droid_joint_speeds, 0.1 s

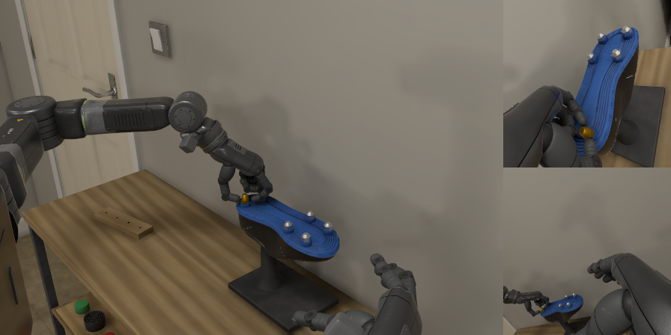R joints 37 38 -15 108 -76 53 -147, 462 -98 356, -21 95 -22, 93 27 25, 96, tips 15 -12 123, 21 106 124, 4 106 125, -13 107 122, -28 104 102. L joints 97 83 -93 101 93 -54 -3, 465 420 203, 0 -1 -100, -94 35 -1, 11, tips 17 -28 106, 18 -65 107, 6 -44 73, -10 -40 63, -22 -39 57. Torso joints 306. Base. Camera 246 -622 785, 20 88 -43, 97 -24 -6

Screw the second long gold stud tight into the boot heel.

[0.00, 0.00, 0.00, 0.00, 0.00, 0.00, 0.00, 0.00, 0.000, 0.000, 0.000, 0.000, 0.000, 0.000, 0.000, 0.000, 0.000, 0.000, 0.000, 0.000, 0.000, 0.000, 0.000, 0.00, 0.00, 0.00, 0.00, 0.00, 0.00, 0.00, 0.90, 0.001, -0.019, 0.000, 0.001, 0.019, 0.010, 0.000, 0.000, 0.000, 0.000, 0.000, 0.000, 0.000, 0.000, 0.000, 0.000, 0.000, 0.000, 0.00]
